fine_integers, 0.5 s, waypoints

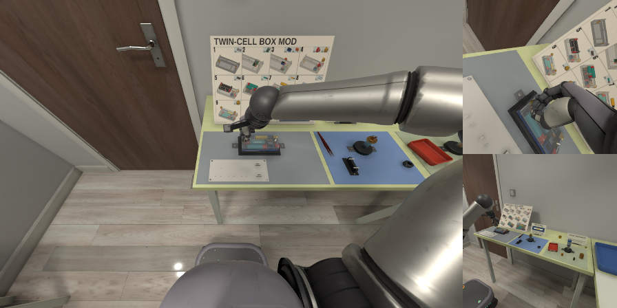R 462 -43 65, -15 -2 -99, 97 19 -15, 0, tips 14 36 100, 19 48 103, 5 50 102, -8 34 54. Base. Camera 123 0 457, 58 1 -82, 1 -100 0
46218,-4343,6488,-19310,-23401,1741,19,1400,3617,10020,1911,4799,10314,523,4993,10220,-834,3398,5394,0,0,0

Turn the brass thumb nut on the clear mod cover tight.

47973,-5046,5928,-3437,-31113,776,1627,1305,2491,10413,2007,5389,10539,524,5369,10536,-834,3393,5465,-2,7,-1
